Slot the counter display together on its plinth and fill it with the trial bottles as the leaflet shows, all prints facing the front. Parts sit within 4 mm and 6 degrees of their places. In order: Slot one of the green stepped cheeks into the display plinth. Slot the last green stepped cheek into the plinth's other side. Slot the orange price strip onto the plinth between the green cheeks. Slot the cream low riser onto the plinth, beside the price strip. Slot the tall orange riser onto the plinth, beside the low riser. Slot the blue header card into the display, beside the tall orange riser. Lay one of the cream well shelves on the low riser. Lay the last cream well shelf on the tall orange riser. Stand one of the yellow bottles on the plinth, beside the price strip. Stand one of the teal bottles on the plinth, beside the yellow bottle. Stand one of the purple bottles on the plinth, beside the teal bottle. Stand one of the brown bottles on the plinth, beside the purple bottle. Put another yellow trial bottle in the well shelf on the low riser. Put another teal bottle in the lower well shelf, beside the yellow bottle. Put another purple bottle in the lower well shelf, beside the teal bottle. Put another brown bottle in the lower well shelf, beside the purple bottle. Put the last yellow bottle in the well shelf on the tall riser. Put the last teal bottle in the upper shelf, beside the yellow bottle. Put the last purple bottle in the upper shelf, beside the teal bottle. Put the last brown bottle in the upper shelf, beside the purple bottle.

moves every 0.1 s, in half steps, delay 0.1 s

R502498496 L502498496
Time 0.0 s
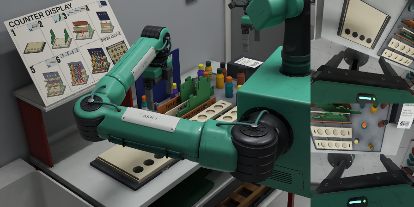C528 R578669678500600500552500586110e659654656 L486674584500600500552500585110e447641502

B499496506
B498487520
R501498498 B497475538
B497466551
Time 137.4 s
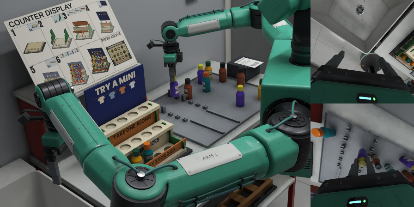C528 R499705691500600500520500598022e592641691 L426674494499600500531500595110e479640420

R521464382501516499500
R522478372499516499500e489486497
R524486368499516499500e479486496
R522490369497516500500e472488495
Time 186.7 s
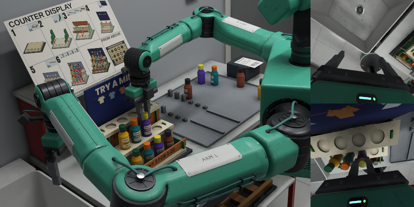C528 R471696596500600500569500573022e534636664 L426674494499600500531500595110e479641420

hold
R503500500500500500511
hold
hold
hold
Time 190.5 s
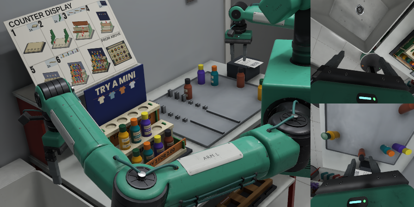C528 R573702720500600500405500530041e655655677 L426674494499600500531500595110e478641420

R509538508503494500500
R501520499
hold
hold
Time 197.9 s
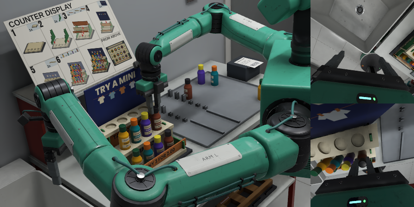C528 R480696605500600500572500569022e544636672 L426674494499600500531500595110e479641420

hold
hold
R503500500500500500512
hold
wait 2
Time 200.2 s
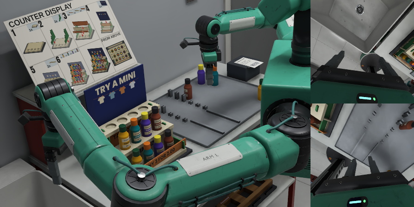C528 R535690646499600500494500600037e612645691 L426674494499600500531500595110e479641420

R608518578501452499500
R608518578501454499500e640538446
R608518578501454499500e627542436
R608518578501452499500e614538429
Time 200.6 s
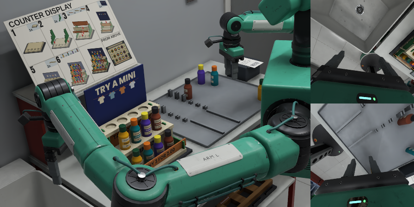C528 R559694663499600500460500591041e646654682 L426674494499600500531500595110e478641420

R608522578501452499500e606528424
R607526577501454499500e596508423
R601528574501456499500e579492429
R584532563501464499500e555492445
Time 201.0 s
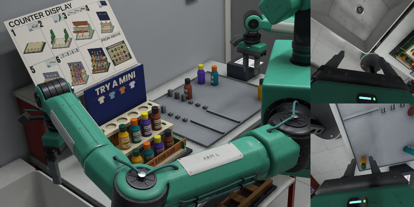C528 R581699680499600500430500572041e670660665 L426674494499600500531500595110e478641420

R563536546501472499500e534500461
R535538525501484499500e516500480
R513534510e507500493
R503520500
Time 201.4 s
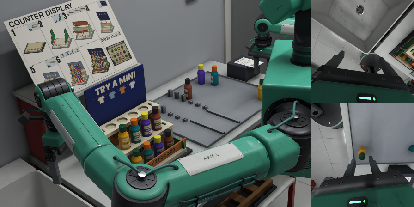C528 R592707688500600500419500559041e679659656 L426674494499600500531500595110e478641420

hold
R501498499
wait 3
R500498497
hold
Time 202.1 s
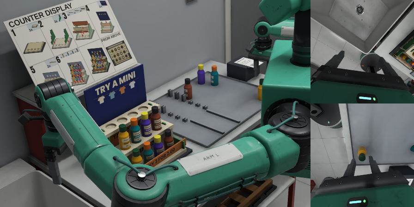C528 R592709688500600500419500559041e679659656 L426674494499600500531500595110e478641420

hold
hold
R501514496
R501532496500502500500
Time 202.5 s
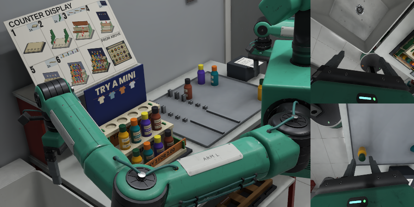C528 R592709688500600500419500559041e679659656 L426674494499600500531500595110e478641420

R503536497
R501530499e499504501
R501516499
R501504499
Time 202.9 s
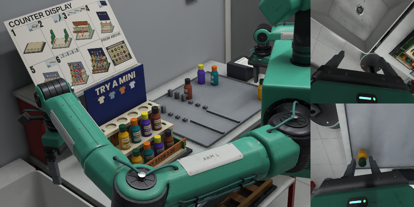C528 R592717688500600500420500560041e679659656 L426674494499600500531500595110e478641420

hold
R501498499500500500460
hold
hold
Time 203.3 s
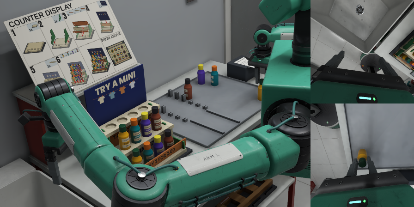C528 R592717688500600500420500560023e679659656 L426674494499600500531500595110e478641420

hold
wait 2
R503480497
R500462497
R497454494501502501500
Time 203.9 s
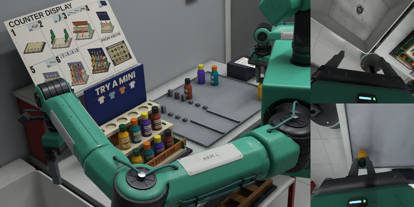C528 R592714688500600500420500560022e679659655 L426674494499600500531500595110e478641420

R487454488500504500500e488506513
R464456474500512500500
R437460459500520500500
R415462447500526500500
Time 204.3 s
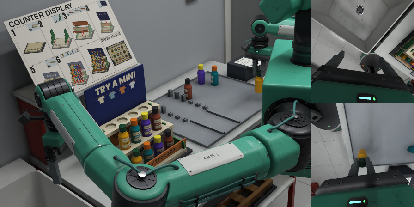C528 R586705684500600500424500565022e677659658 L426674494499600500531500595110e478641420

R401460436500532500500e414486579
R396462432500534500500e397486582
R396464432499534501500
R396466432499534501500
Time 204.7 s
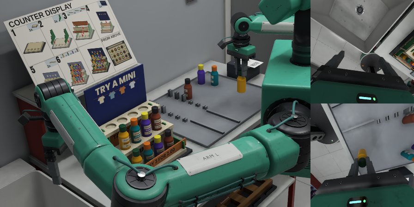C528 R564697671500600501441500581022e659656674 L426674494499600500531500595110e478641420

R398466433499534501500
R395464433499534501500
R394464432500534500500
R394466432500534500500
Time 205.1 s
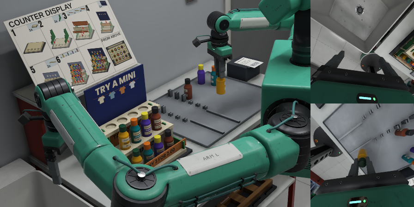C528 R541689657500600500464500593022e631650688 L426674494499600500531500595110e478641420

R395466433499534501500e356464515
R395464433499534501500e357458502
R396464435500534503500e363460491
R395468433500534503500
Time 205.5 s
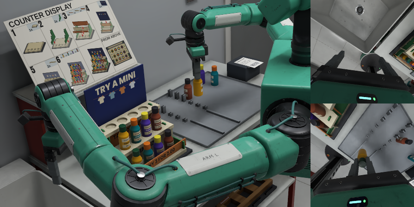C528 R518682642501600500488500599022e599642692 L426674494499600500531500595110e478641420

R394470432500534503500
R395472433500534500500
R395472433500534500500e380466452
R396474432500534503500
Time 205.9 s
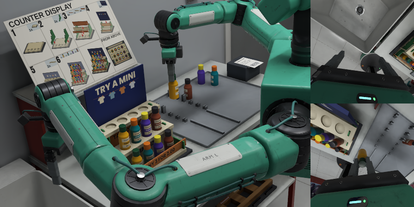C528 R494676628501600500514500599022e570635685 L425674494499600500531500595110e479641420

R396478429500534503500
R398482428500536503500
R396488426500536503500
R399492423500534503500e404482415
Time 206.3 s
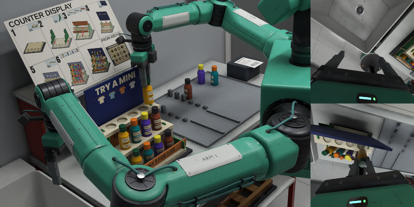C528 R471672612500600500540500592022e546629672 L426674494499600500531500595110e479641420

R403496422499534501500
R409496424500532503500
R415502430500530503500
R434506445500524503500
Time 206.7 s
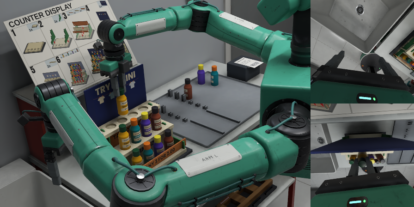C528 R450671594500600500561500579022e526626652 L425674494499600500531500595110e479641420

R455512463500518503500
R478522485e479510472
R494528500e490512490
R503516506e496510499
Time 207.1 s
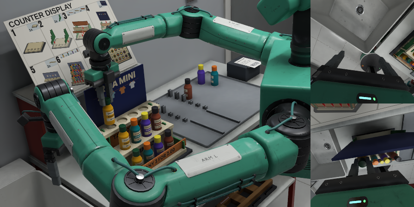C528 R441675587500600500569500572022e518628640 L425674494499600500531500595110e479641420

R504504504e497506497
hold
hold
hold
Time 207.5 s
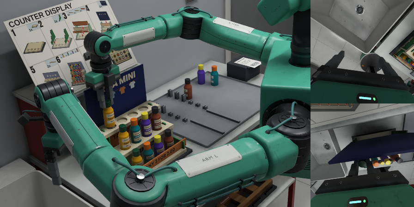C528 R441677587499600500569501572022e518628641 L425674494500600500531500595110e479641420

hold
R504498504
R506498506
hold
hold
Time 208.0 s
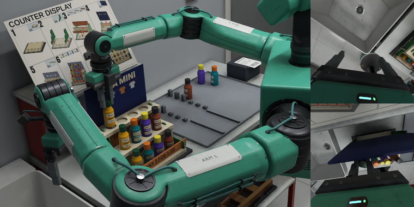C528 R441677588499600500569501572022e518628641 L425674494499600500531500595110e479641420

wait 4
R503502503499500499500
R503508506
R502512504499498499500
R503512503
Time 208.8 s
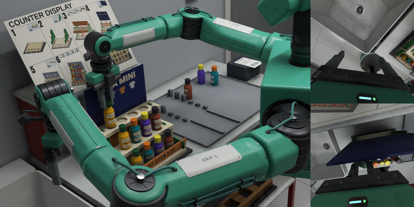C528 R441678588500600499569501572022e518629642 L425674494499600500531500595110e479641420

R503512503
R503510503
hold
R503504500
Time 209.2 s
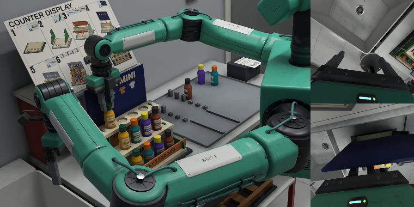C528 R441680588500600499568501573022e518631642 L425674494499600500531500595110e479641420

hold
hold
R503504503499500499512
hold
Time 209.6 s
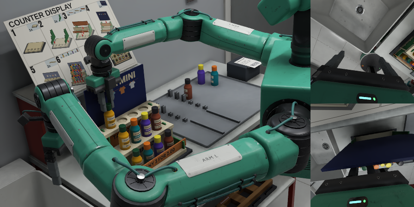C528 R441680588500600499568501573022e518631642 L426674494499600500531500595110e479641420

hold
hold
hold
hold
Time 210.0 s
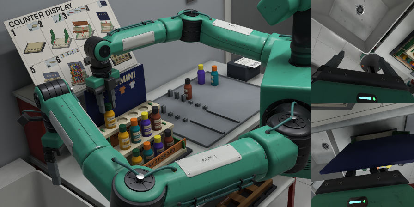C528 R441681588501600499568500573034e518631642 L425674494500600500531500595110e479641420

hold
R503478500
R504458501500502500500
R516438510500506500500
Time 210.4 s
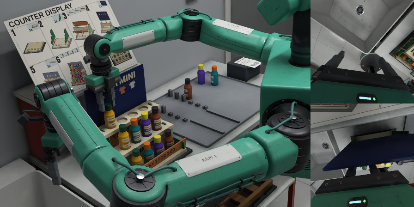C528 R441678588501600499569500573034e518631642 L425674494500600500531500595110e479641420

R530432520500510500500e520464516
R558448544500522500500e542466548
R586474563500534500500
R602496578500540500500
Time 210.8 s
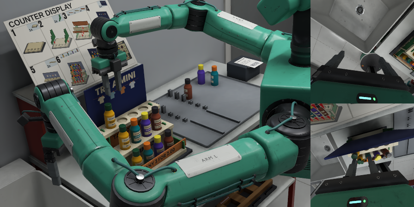C528 R450667595500600499577500564034e523623647 L425674494500600500531500595110e479641420

R607510582500542500500
R607520582501544499500
R603524584500544497503e595516580
R598526591500546497500e604516574
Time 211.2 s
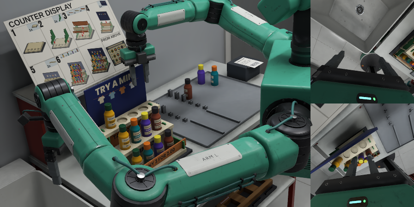C528 R472670612500600499593501536034e542625668 L426674494500600500531500595110e479641420

R596528597501546499500e608520567
R589528601501546499500e608528558
R582528605500548500500e610530550
R578528610500548500500e609532540
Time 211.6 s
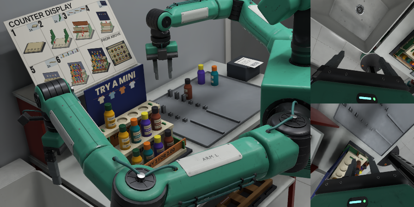C528 R492676633499600499600501502037e566629683 L426674494499600500531500595110e479641420

R571526611501548499503e605532531
R567526613500548497500e600534523
R564526613501548499500e595534516
R564526616501548499500e588532509
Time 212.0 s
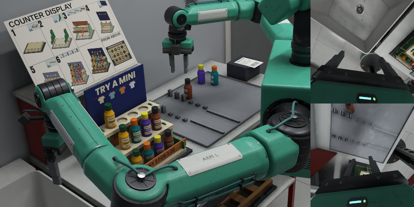C528 R507682658500600499594500466040e591636690 L426674494499600500531500595110e479641420

R562524617501548499500e582528504
R559524614503548500500
R561524616503548500500
R561522613500548500500
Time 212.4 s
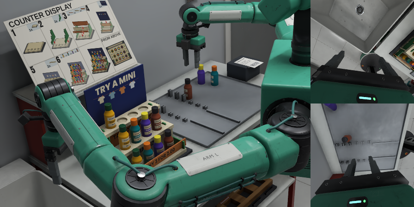C528 R520688683500600500576500435040e610643691 L426674494499600500531500595110e479641420

R562522614500550500500
R562522614503548500500
R561522616503548500500
R559526614503548500500
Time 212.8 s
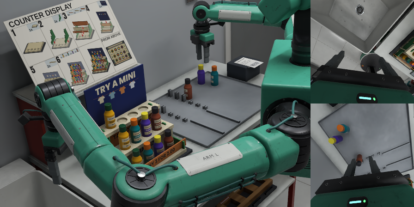C528 R534693709500600500547500412040e623648690 L426674494499600500531500595110e479641420

R558532607503546500500
R549540588503536500500
R536546567503528500500
R518546534500514500500
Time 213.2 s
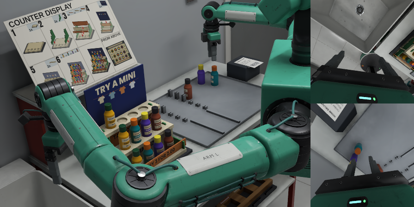C528 R545702730500600500517500402040e629650688 L426674494499600500531500595110e479641420

R504538507500504500500
R500518497
R500504497
hold
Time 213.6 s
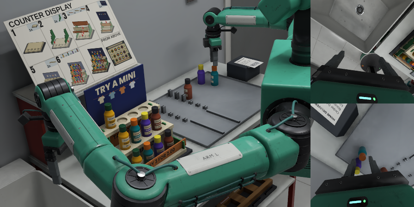C528 R547709733500600500513500401040e628650689 L426674494499600500531500595110e479641420

hold
R500496497
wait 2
R498496493
R497494492
hold
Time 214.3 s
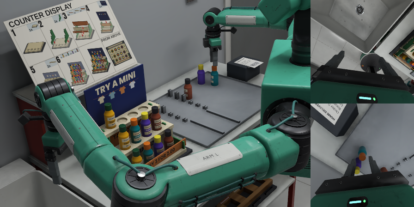C528 R546709733500600500513500401040e628650689 L426674494499600500531500595110e479641420

hold
R503500497
R504514498
R506528497501500501500
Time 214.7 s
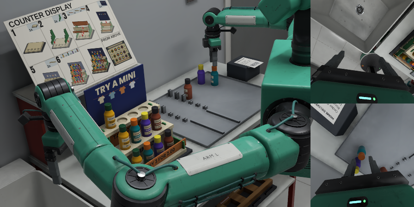C528 R546709732500600500513500401040e628650689 L426674494499600500531500595110e479641420

R506534497
R503530497
R501516499
hold
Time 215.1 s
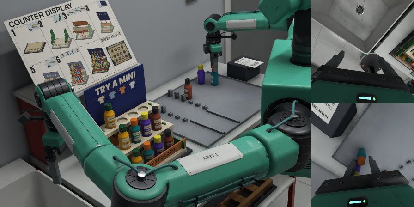C528 R547716732499600500513501401040e629651688 L426674494499600500531500595110e479641420

hold
R501496496500500500460
hold
R501498499
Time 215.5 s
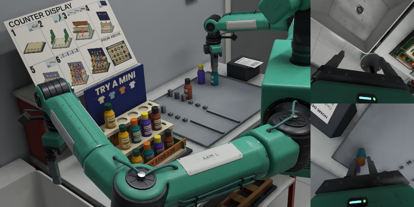C528 R547716732499600500513500401023e629651688 L426674494499600500531500595110e479641420

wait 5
R501500499
hold
hold
R501482499
R501464499
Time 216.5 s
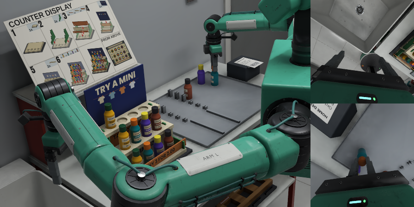C528 R547716732499600500513500401023e629651688 L426674494499600500531500595110e479641420

R498452493500498500500
R492452482500494500500
R479454458500482500500
R463460434500470500500
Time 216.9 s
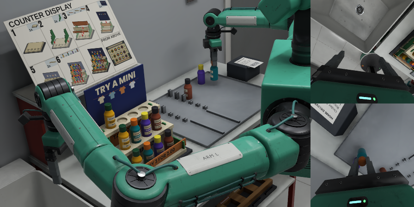C528 R546708731499600500515500401023e629650688 L426674494499600500531500595110e479641420

R450462414500460500500
R442460398500454500500
R438460391500450500500
R436462390499448499500
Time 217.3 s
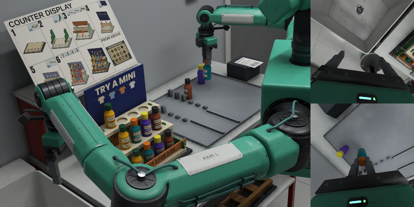C528 R536700714499600501542501409023e626649689 L426674494499600500531500595110e479641420

R436464390499450499500
R435466391499450501500e434480509 Le499500504
R436466390499448501500
R436462393500450500500
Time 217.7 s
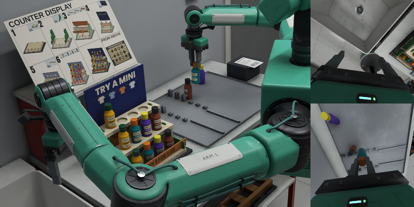C528 R521693690499600500573501432023e614647691 L426674494499600500531500595110e479641420

R438464391499450499500
R436464393499450499500
R436466393499450501500
R435466391499448501500e401474486
